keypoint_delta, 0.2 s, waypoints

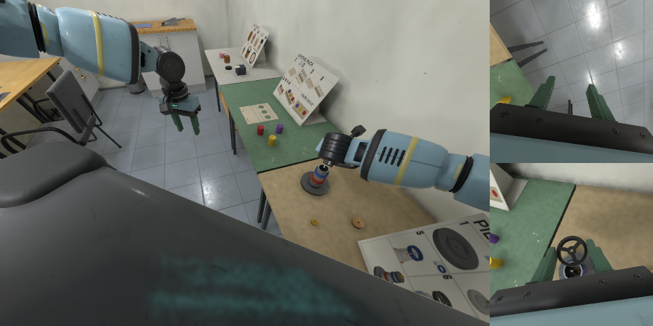R 337 454 413, 48 71 51, 73 0 -68, 51. L -198 369 463, 0 100 0, -96 0 28, 55. Camera 629, 0 77 64, 100 0 0

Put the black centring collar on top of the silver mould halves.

R494506508505500497495500507 L500500500
